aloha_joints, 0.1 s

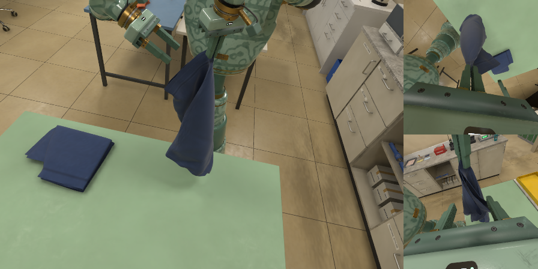R joints 56 43 -34 94 137 -94 -17, 482 -149 1380, 6 86 -51, 100 -8 -1, 70. L joints 105 -4 -89 45 156 -125 137, 493 -34 1411, -15 -13 -98, 65 -76 0, 4. Torso joints 594. Base. Camera 1115 -17 1756, -68 0 -74, -15 98 14
[1.841, -0.070, -1.546, 0.784, 2.726, -2.186, 2.391, 0.04, 0.973, 0.744, -0.601, 1.636, 2.395, -1.648, -0.303, 0.64, 0.594, 0.000, 0.000, 0.000]

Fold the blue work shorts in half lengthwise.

[1.842, -0.070, -1.546, 0.783, 2.729, -2.189, 2.391, 0.00, 0.973, 0.740, -0.603, 1.638, 2.390, -1.644, -0.301, 0.61, 0.594, 0.000, 0.000, 0.000]
